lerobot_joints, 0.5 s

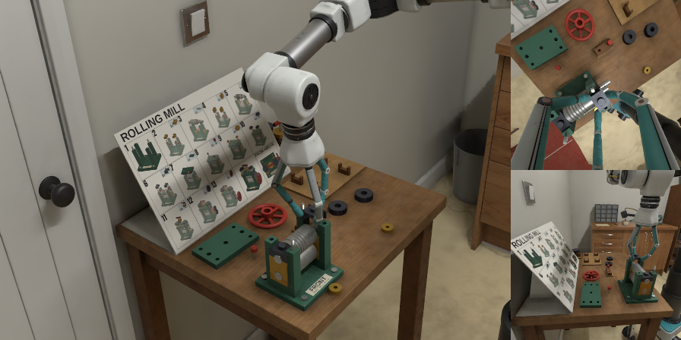R joints 81 19 -99 87 -97 85 66, 469 2 151, -6 -12 -99, -100 -5 6, 34, tips 0 -20 199, 24 14 204, -17 15 199. Torso joints 532. Base. Camera 198 1083 972, 28 -79 -54, -95 -30 -6
{"j1.pos": 81.4, "j2.pos": 18.9, "j3.pos": -99.2, "j4.pos": 86.6, "j5.pos": -97.3, "j6.pos": 85.3, "j7.pos": 65.8, "grip.pos": 20, "thumb_x.pos": 0.0, "thumb_y.pos": -19.8, "thumb_z.pos": 199.2, "index_x.pos": 24.2, "index_y.pos": 13.8, "index_z.pos": 204.3, "middle_x.pos": -17.4, "middle_y.pos": 15.3, "middle_z.pos": 199.4, "t1.pos": 532.5, "forward.pos": 0.0, "left.pos": 0.0, "turn_left.pos": 0.0}

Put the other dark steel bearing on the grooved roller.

{"j1.pos": 80.3, "j2.pos": 18.7, "j3.pos": -99.7, "j4.pos": 85.8, "j5.pos": -98.2, "j6.pos": 84.3, "j7.pos": 65.6, "grip.pos": 11, "thumb_x.pos": 0.0, "thumb_y.pos": -17.0, "thumb_z.pos": 198.5, "index_x.pos": 6.7, "index_y.pos": 3.7, "index_z.pos": 199.5, "middle_x.pos": -11.1, "middle_y.pos": 19.1, "middle_z.pos": 198.4, "t1.pos": 532.5, "forward.pos": -0.1, "left.pos": 0.1, "turn_left.pos": 0.0}
